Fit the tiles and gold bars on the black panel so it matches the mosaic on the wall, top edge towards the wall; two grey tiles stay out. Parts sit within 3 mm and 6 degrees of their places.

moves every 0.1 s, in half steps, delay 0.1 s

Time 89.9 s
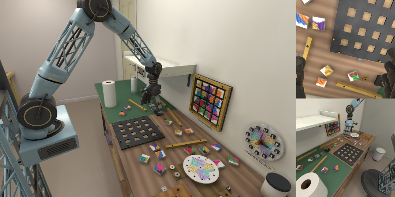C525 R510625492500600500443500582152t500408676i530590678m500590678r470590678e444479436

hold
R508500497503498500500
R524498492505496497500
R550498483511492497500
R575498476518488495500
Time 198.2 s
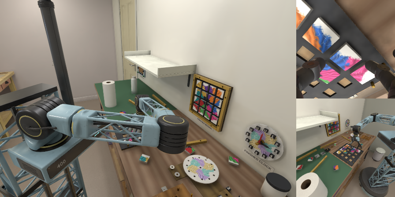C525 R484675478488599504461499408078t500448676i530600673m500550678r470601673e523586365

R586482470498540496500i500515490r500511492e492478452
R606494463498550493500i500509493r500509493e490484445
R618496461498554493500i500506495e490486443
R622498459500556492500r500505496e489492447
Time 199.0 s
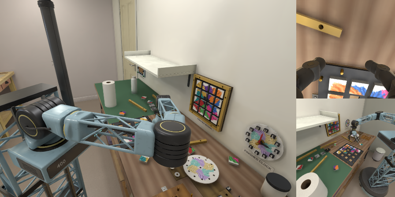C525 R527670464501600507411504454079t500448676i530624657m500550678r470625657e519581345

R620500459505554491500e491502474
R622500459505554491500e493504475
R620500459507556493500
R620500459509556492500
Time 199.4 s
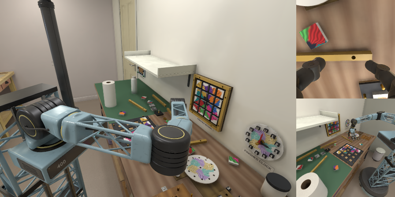C525 R553670455509599508401509493079t500448676i530624657m500550678r470625657e517581339

R620500459509554492500
R622500459512554492500
R621500461512554492500
R621500458512554492500
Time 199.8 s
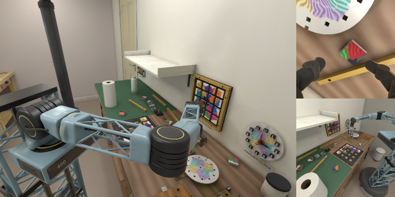C525 R579670446516598510407512534079t500448676i530624657m500550678r470625657e517580337

R621500461514554494500
R621500461517554493500
R621502461517554493500
R621502461517554493500
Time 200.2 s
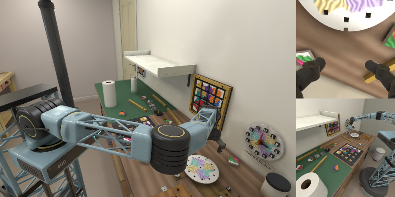C525 R605670437524596512428510569079t500448676i530624657m500550678r470625657e517581340

R611506465517550493500
R596516468515542495500e500594521
R572522476512532495500e498598517
R554532479510524495500e500570518
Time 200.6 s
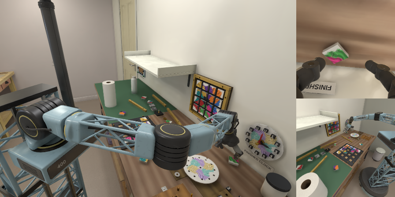C525 R628671430531594513457502590079t500448676i530624657m500550678r470625657e519587347

R532524491504514496500e499526513
R510508501e499506504
hold
R500500500
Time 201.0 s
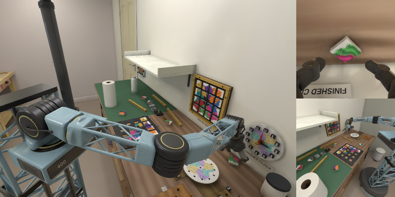C525 R636675427534593513468498595079t500448676i530624657m500550678r470625657e519596350

hold
R497506503t500497500m500503500
R499518501
R499530501
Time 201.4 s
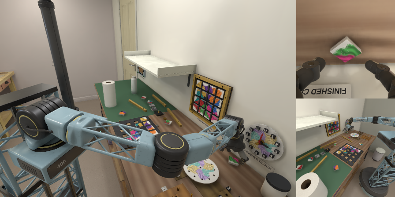C525 R636676427535593513468499595079t500447676i530624657m500550678r470625657e519597350

R499534501
R500530500
R499524499e497520503
R499516499
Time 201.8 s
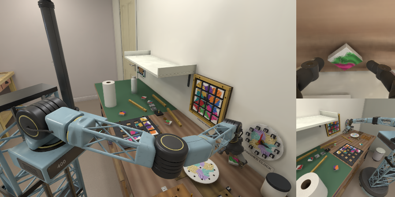C525 R636682427535593513468499595084t500445676i530624657m500552678r470625657e519599351

hold
hold
hold
hold
Rt500502500m500499500
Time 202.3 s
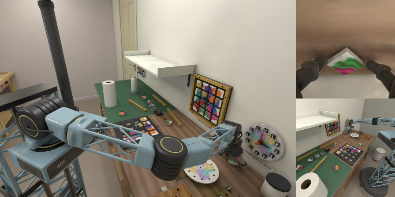C525 R635684427535593513468499595084t500445676i530624657m500552678r470625657e519601351

Rt500505500m500495500
hold
Rt500505500m500495500
Rt500505500m500495500
Rt500505500m500495500
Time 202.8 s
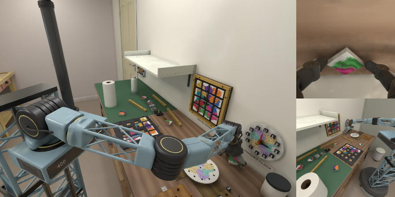C525 R635684427535593513468499595074t500450676i530624657m500548678r470625657e519601351

Rt500501500m500497500
Rt500504500i500496504m500493499r500497502
R500496500t500505499i500493506m500491498r500493506
R500482500t500506499i500493506r500492506
R499466501i500492506m500491499r500492506
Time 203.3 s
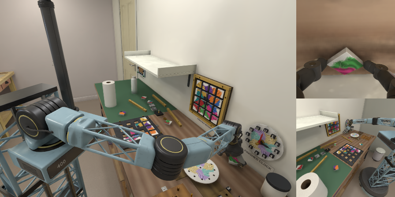C525 R636684427535593513468499595071t500451676i530620661m500546678r470620661e519601351

R488454505500502500500t500506499i500492506r500492506
R471450509i500492506r500492505e496472472
R447454517501506501500i500492505r500492505e492474461
R425462524501508501500i500493504r500492505e489478455
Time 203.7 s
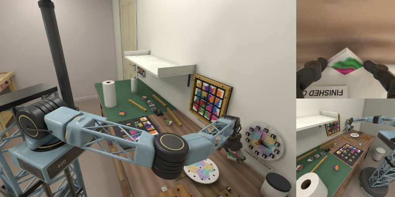C525 R632674429535593513469499595071t500452676i530611668m500546678r470610668e519596348

R403476534500510503500r500492505e488478457
R386488540500512503500i500494503r500492505e488486462
R379498542500514503500i500494503r500494503e490490469
R376500542500514503500e492492476
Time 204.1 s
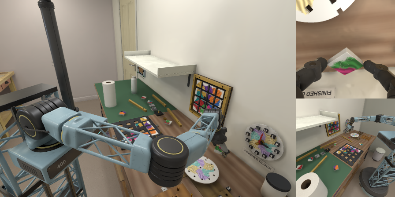C525 R610670436536593510477498597071t500452676i530603672m500546678r470601674e516592338

R376502542499512504500i500495502r500498501e497492489
R378500544499512504500e498496496
R379500542499514504500e502498504
R376502542500514503500e503500508
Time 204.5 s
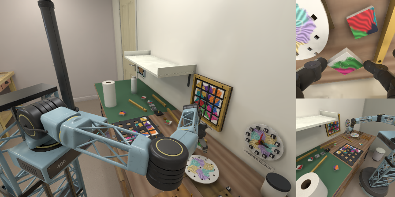C525 R582670446536593506488498599071t500452676i530597675m500546678r470598675e515590335

R376502542500512503500e505504512
R376500542500512503500e508504524
R378500544499514504500e512510535
R378500544499514504500e514510542
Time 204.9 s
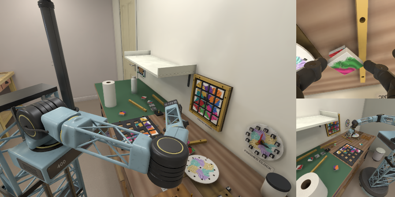C525 R559670453536593503497498600071t500452676i530597675m500546678r470598675e516590337

R378502544499514501500e515512549
R378502544499514501500e517512556
R378502544499514501500e516520566
R378500544499512501500e515524573
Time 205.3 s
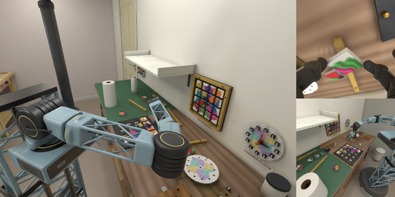C525 R533670462536593499507498600071t500452676i530597675m500546678r470598675e519593346

R375502544499512501500e516520581
R376502542499514501500e514524590
R378500544499514501500e510528600
R379500542499514501500e506530604
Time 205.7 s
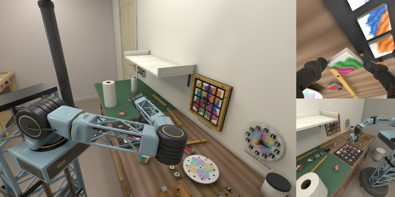C525 R508670471536593496517498599071t500452676i530597675m500546678r470598675e522597363

R380500541499512501500e503514610
R380502541500512500500e502482620
R382506542500512500500e494490626
R382512542500514500500e483518627
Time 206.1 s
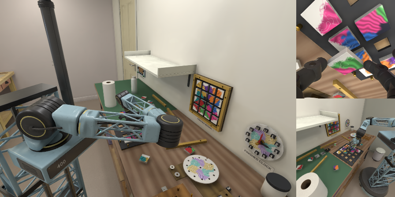C525 R482670480536593493526497596071t500452676i530597675m500546678r470598675e523599386

R393524536499512501500e480492624
R410532529499510501500e482444616
R435532522e484436590
R458526514500504500500e485450565
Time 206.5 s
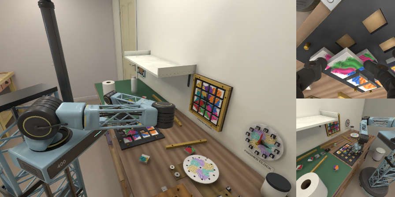C525 R461676487536593489534498594071t500452676i530597675m500546678r470598675e519595413

R482516505e493474529
Re500486506
R500500497500500503500
hold
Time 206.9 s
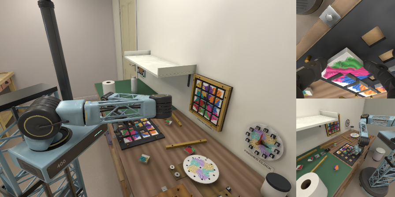C525 R457679488536592489535498594071t500452676i530597675m500546678r470598675e517588422

hold
R499504501e500492503
R499506501e498480509
R499508501e495472514
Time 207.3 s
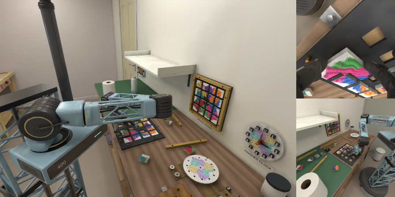C525 R457679489536593489535498594071t500452676i530597675m500546678r470598675e517588422

R497508500e501472511
R499508499e499484507
R500504500e500494500
hold
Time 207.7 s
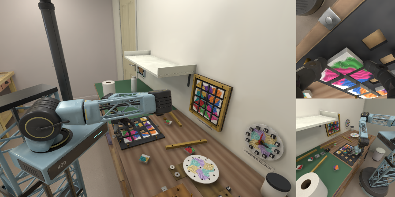C525 R457681489536593489535498594071t500452676i530597675m500546678r470598675e517583425

hold
hold
hold
R501498499
R503498500499500499500
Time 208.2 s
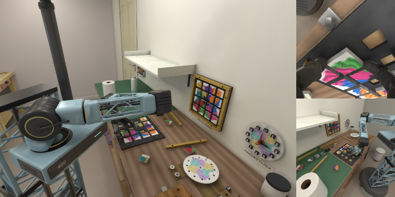C525 R457681489536593489535498594071t500452676i530597675m500546678r470598675e517583424

hold
R500502500
hold
R501502499
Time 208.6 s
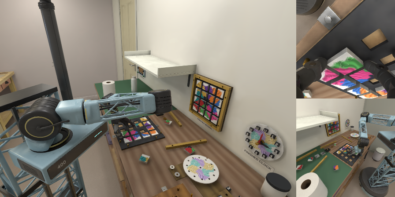C525 R458681489536592488535498594071t500452676i530597675m500546678r470598675e517583425

R500502500
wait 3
Rt500503500m500495500
Rt500501500m500499500
Rt500499500m500501500
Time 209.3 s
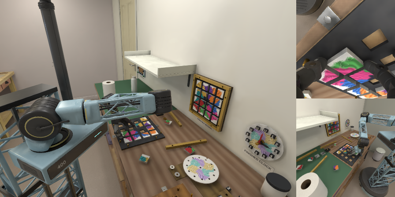C525 R458681489536592488535498594071t500452676i530597675m500546678r470598675e517583425

Rt500499500
Rt500498500m500501500
Rm500501500
Rt500497500m500502500
Rt500498500
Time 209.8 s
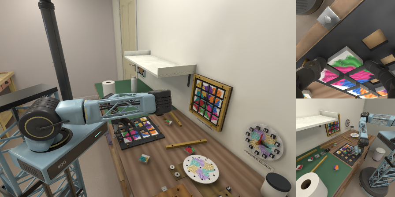C525 R458681489536592488535498594075t500450676i530597675m500548678r470598675e517583425

R499492499
R499476499
R505460494500498500500i500505498r500505497e505478486
R511452485499494501500i500516491r500515491e510472471
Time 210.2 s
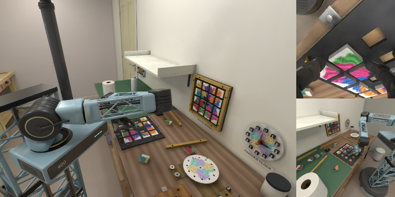C525 R458678489536592488535498594078t500448676i530597675m500549678r470598675e517581425

R522458469497490506500i500520488r500516490e518468444
R534472453498484511500i500518488r500518488e525470409
R546484437495478514500i500513491r500513490e528476385
R551492425495474517500i500508494r500509492e524482366
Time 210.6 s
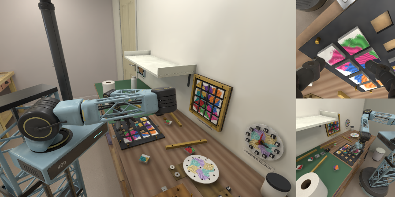C525 R463671481532594490526501597078t500448676i530618663m500549678r470617663e520575413

R554496425497472516500i500505496r500505495e519480356
R554500422498472517500i500502498e509482349
R555498423498472517500r500502499e500484347
R555500423499472516500i500501499e490486349
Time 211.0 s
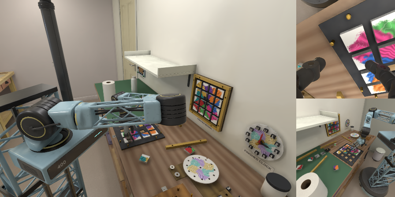C525 R474670465522597493505506600078t500448676i530623658m500549678r470624657e524571383

R555498423499472516500i500503497e479484358
R555498420499472516500e471484356
R555500420501472514500e464486358
R557502422501472514500e459490369
